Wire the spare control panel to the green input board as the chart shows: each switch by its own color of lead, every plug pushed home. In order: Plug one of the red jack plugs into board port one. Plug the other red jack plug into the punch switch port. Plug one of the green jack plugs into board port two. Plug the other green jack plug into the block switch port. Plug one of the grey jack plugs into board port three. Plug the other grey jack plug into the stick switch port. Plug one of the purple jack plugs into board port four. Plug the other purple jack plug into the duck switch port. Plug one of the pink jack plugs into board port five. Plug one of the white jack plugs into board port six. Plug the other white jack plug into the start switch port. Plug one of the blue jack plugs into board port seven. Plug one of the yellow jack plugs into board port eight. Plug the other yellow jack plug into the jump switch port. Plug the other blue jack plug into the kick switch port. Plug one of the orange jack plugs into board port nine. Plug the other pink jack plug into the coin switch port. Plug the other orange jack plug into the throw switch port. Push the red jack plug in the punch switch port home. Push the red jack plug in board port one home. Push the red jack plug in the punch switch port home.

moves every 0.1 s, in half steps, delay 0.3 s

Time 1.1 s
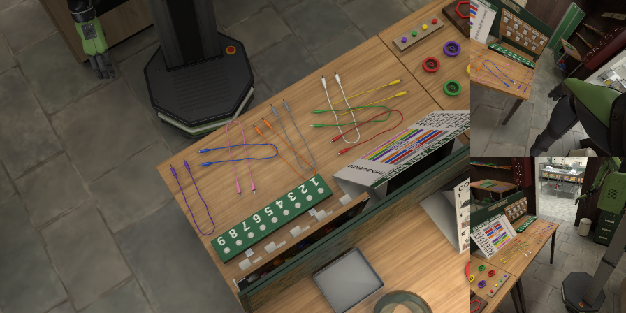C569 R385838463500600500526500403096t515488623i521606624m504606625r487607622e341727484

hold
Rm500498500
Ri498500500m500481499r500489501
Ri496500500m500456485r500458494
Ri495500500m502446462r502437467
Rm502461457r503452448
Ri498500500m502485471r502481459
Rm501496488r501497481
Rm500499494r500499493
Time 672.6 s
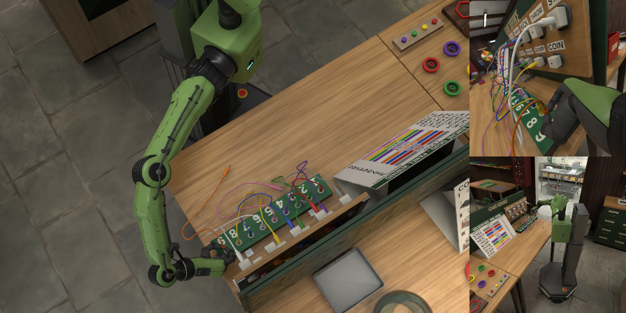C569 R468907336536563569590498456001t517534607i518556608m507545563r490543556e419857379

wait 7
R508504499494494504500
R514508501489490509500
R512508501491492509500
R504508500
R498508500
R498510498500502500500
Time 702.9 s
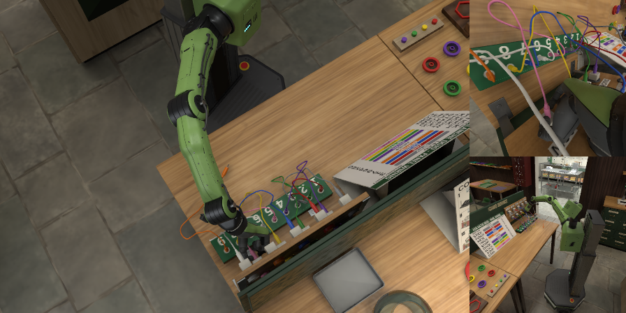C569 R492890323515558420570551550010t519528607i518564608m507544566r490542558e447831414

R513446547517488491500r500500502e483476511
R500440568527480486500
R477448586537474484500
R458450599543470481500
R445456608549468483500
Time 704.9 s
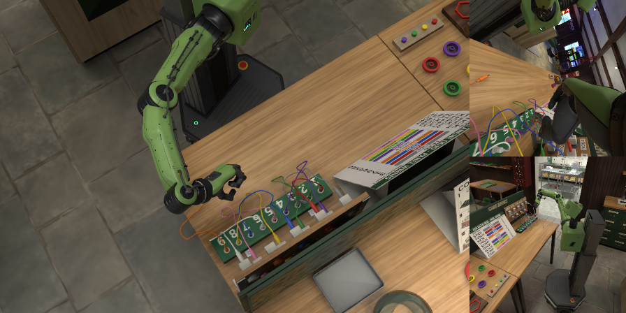C569 R483865370556582487538488592009t518530607i518564608m507544574r490540566e430827420

R500500502 B484499557
R502500502 B482499562
B480499566
B479499572
B478498577
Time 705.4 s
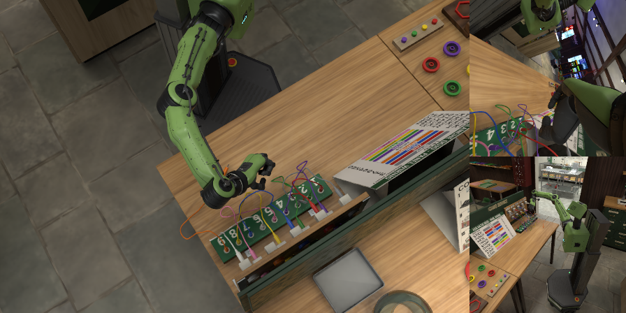C569 R507865381558582498521488597009t518530607i518564608m507544574r490540566e446827420

B477498580
R502500502 B476498581
B476498582
B476498584
B476498584
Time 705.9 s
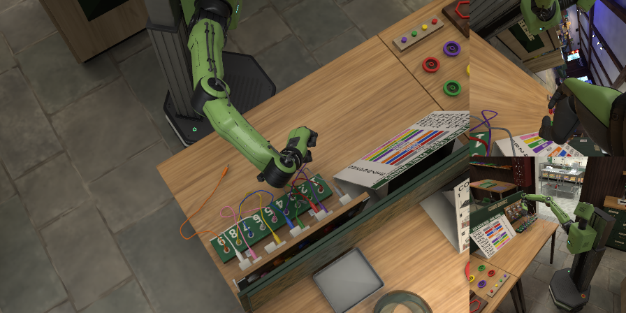C569 R536865402556582512496488599009t518530607i518564608m507544574r490540566e466827423

B476498582
B476498581
B477498579
B478498576
B479498571
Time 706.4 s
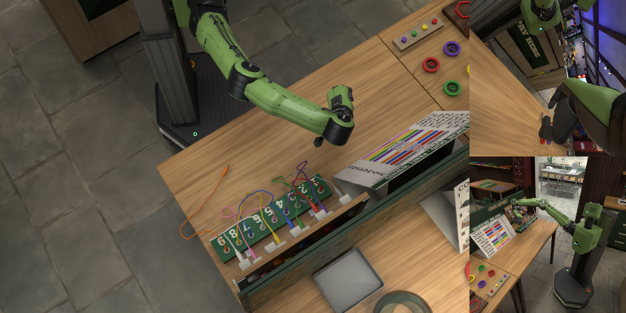C569 R565865440549582531463488592009t518530607i518564608m507544574r490540566e493827438

B480498567
B482498562
R500500498 B484498556
B486499549
B488499542
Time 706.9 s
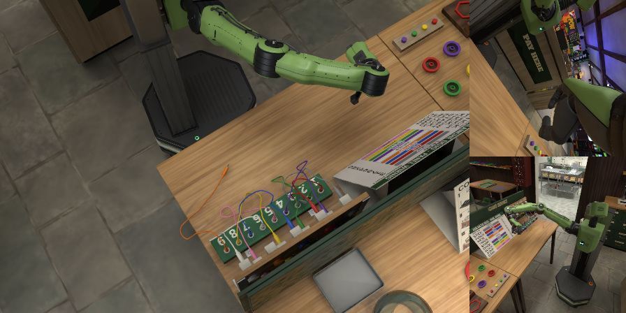C569 R577865473540582542441488580009t518530607i518564608m507544574r490540566e507827452

R500498498 B490499536
B492499529
B494499520
R500500500 B497499512
R500500498 B498499503
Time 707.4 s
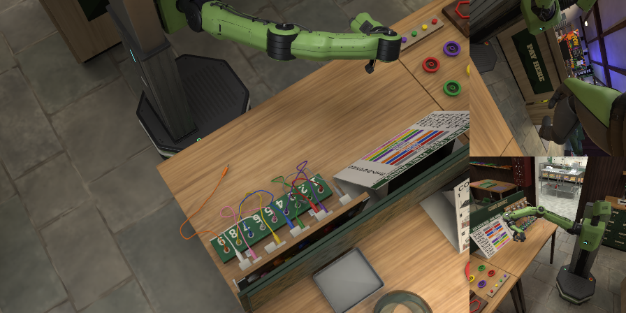C569 R580865497532582548428488569009t518530607i518564608m507544574r490540566e515827465

B495499493
B489499479
R498498496 B481500463
B474500448
R496498494 B468501436
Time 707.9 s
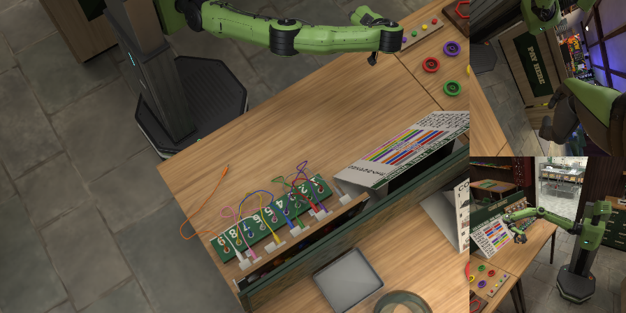C569 R580865500531582549426488567009t518530607i518564608m507544574r490540566e513827464

R498498496 B464502425
B461503418
R498498498 B459503416
B458504417
B459504420
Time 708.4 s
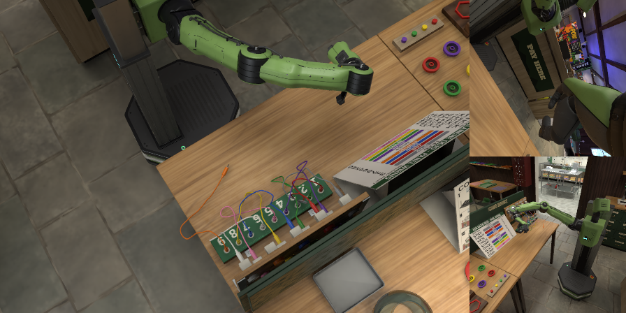C569 R559865466538582543439488578009t518530607i518564608m507544574r490540566e489828443

R500498502 B462503426
B466503435
B472503444
R504500504 B478502456
R504500504 B485502472
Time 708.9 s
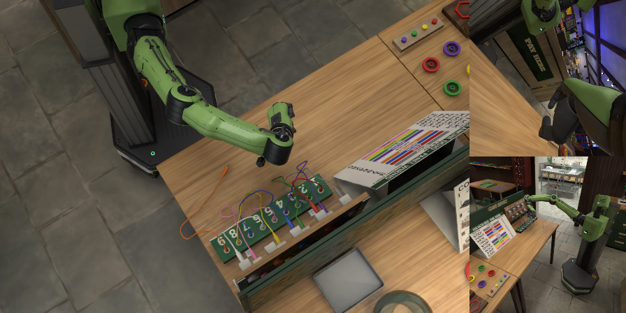C569 R513865418549581531463488592009t518530607i518564608m507544574r490540566e441828416

B492501487
R506500506
hold
hold
hold
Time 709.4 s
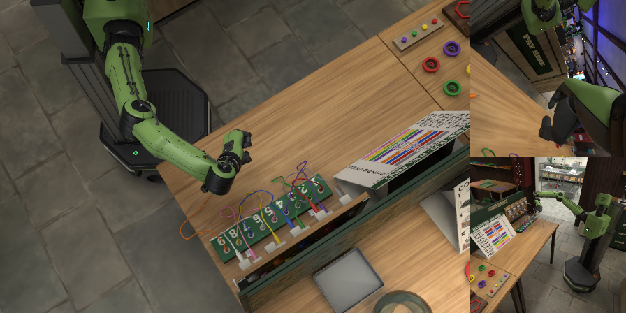C569 R487864399553581523476488596009t518530607i518564608m507544574r490540566e414828407

R498500500
hold
hold
hold
R492542501498488504500 B500500500
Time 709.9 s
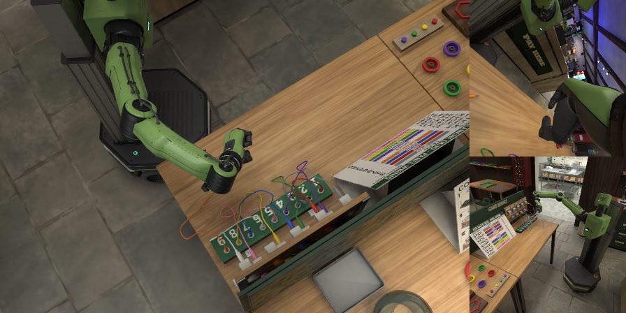C569 R488865400553582524476488596009t518530607i518564608m507544574r490540566e415827408

R484586501496474506500
R478606503499468508500
R472602506501468508500
R464600508503470508500
R462598506505472508500
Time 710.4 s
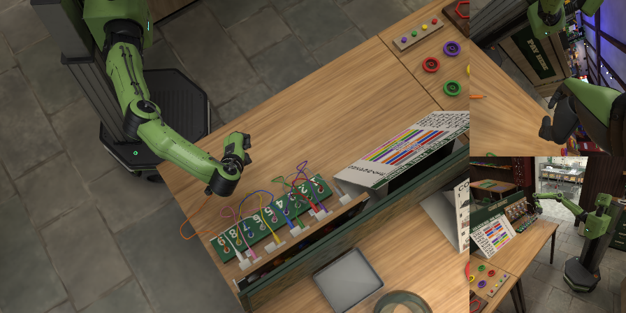C569 R486874401549583527467488594009t518530607i518564608m507544574r490540566e418830407

R460594505504474506500
R460584503504476506500
R464568502504482504500
R472550502504488504500
R484526501502494502500
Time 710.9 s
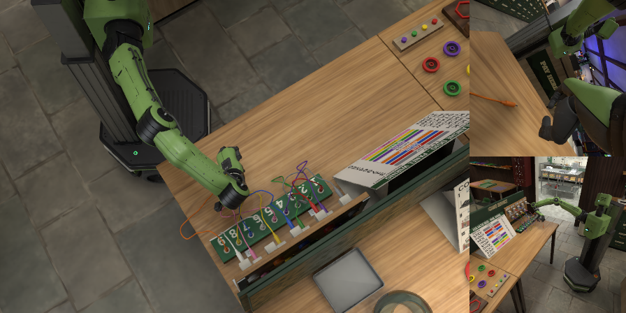C569 R475903403533584543442482580009t518530607i518564608m507544574r490540566e426842407

hold
hold
hold
hold
R494510498509498477500
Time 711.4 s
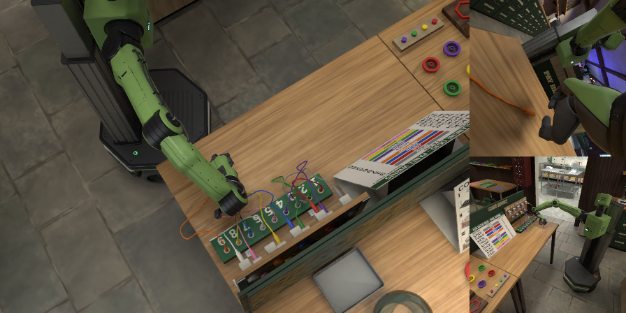C569 R470912403528584547437479575009t518530607i518564608m507544574r490540566e428846407

R488520499517496455500
R484528497518496445500
R486532497515496449500
R492534501506500468500
R498532502497502488500
R502526502494502498500
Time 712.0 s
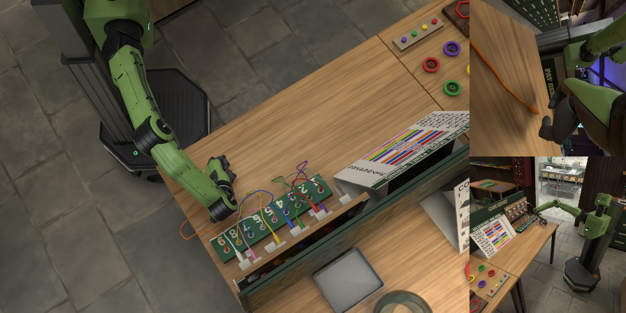C569 R469915403547569555431490572009t518530607i518564608m507544574r490540566e419849403

R502520500
R500510500498502500500
R500506500
R500506500500500500500
hold
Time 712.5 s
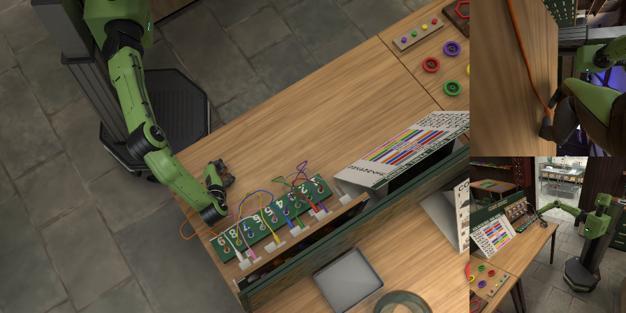C569 R468922403557561555430500572009t517530606i518564608m507544574r490540566e415852401

hold
R498506498t501504501i501495501
R496504498
Rt501504500i501495500
Ri501494499
Rt500502500i501494499
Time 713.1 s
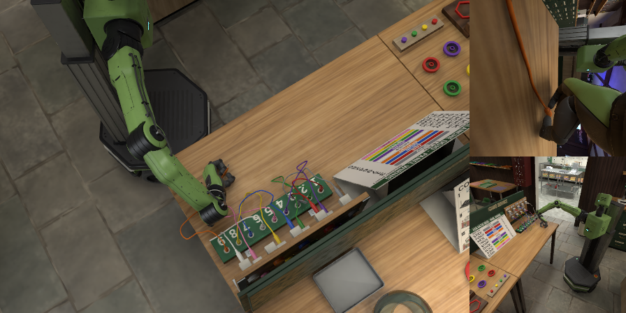C569 R468922403557561555430500572007t517532607i518563608m507544574r490540566e415852401

Rt500499500i501494499
Rt500498500i500498499
Rt501506496i502492495m500500499r500500499
R500504496500500500500t502515492i503484491m500500497r500500497
R500502498t503519489i504481488
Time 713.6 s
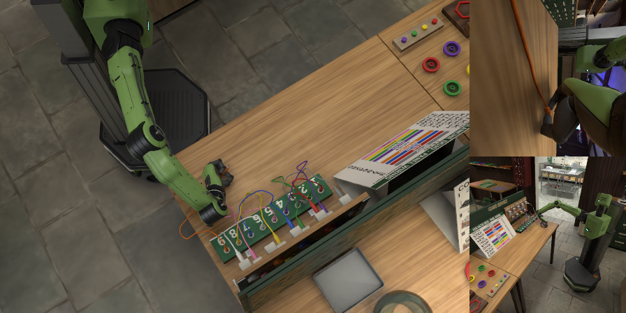C569 R467921404557561555430500572003t517534607i518560609m507544574r490540566e415852401

R500502498m500500497r500500497
R500502498i502481488m500500497r500500497
R500490500502500500500t502518489m500500497r500500497
R500478500504498502500m500500497r500500497
R500458500508496501500t502517489i503483488m500500497r500501497
